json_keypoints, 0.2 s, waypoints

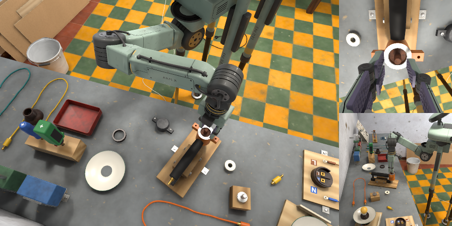R 458 341 170, 0 1 -100, 17 -98 -1, 36. Base. Camera 750 466 824, -32 -34 -89, -74 68 0
{"arm": {"points": [458.0, 340.0, 289.6, 452.9, 368.6, 169.8, 462.7, 313.2, 169.4]}, "base": [0.0, 0.0, 0.000]}

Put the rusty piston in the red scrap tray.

{"arm": {"points": [459.5, 335.7, 273.9, 454.1, 363.3, 153.9, 463.9, 307.9, 154.0]}, "base": [-0.2, 0.0, 0.000]}
